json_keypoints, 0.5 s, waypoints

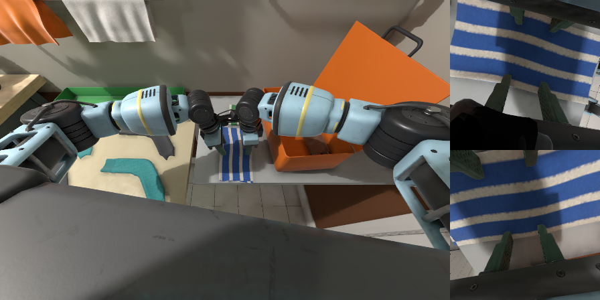R 518 -23 816, 1 -7 -100, 98 19 0, 39. L 499 72 823, 5 -29 -95, -98 -17 0, 43. Base. Head 9 57. Camera 178 11 1308, 53 9 -84, 16 -99 0
{"right": {"points": [516.8, -14.3, 935.7, 488.9, -28.6, 816.2, 547.2, -17.4, 816.0]}, "left": {"points": [492.4, 106.6, 937.5, 467.8, 66.0, 822.8, 529.9, 77.0, 823.0]}, "base": [0.0, 0.0, 0.000], "head": [0.162, 1.001]}

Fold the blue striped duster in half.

{"right": {"points": [514.3, -19.4, 918.1, 485.5, -33.2, 798.3, 546.8, -21.8, 798.5]}, "left": {"points": [497.1, 102.0, 917.7, 472.4, 61.5, 803.1, 534.5, 72.4, 803.2]}, "head": [0.161, 1.000]}
